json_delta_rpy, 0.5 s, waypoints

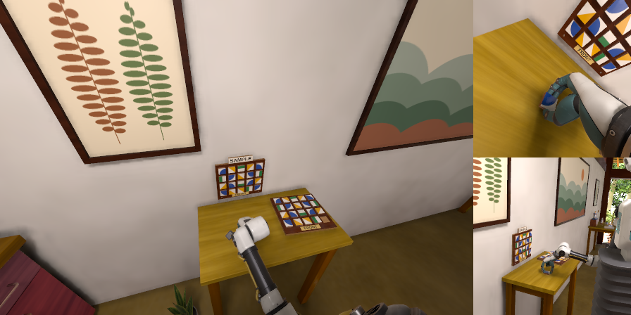R 472 -268 15, 1 0 -100, 99 -17 1, 33, tips 15 23 124, 24 71 125, 6 71 125, -10 41 57, -21 40 52. Base. Camera 72 -42 730, 77 -37 -51, -43 -90 0

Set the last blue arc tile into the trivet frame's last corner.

{"arm": {"position": {"x": -7.4, "y": -29.4, "z": 40.4}, "rotation": {"roll": 0.2, "pitch": 0.4, "yaw": -0.5}, "grip": 0.19, "thumb": {"thumb_x": 0.6, "thumb_y": 13.5, "thumb_z": -2.5}, "index": {"index_x": -0.2, "index_y": -6.7, "index_z": -1.2}, "middle": {"middle_x": -0.3, "middle_y": -7.6, "middle_z": -2.1}, "ring": {"ring_x": -0.8, "ring_y": 1.7, "ring_z": -1.2}, "little": {"little_x": -0.2, "little_y": 1.4, "little_z": -1.2}}, "base": {"forward": 0.0, "left": -0.1, "turn_left": 0.0}}
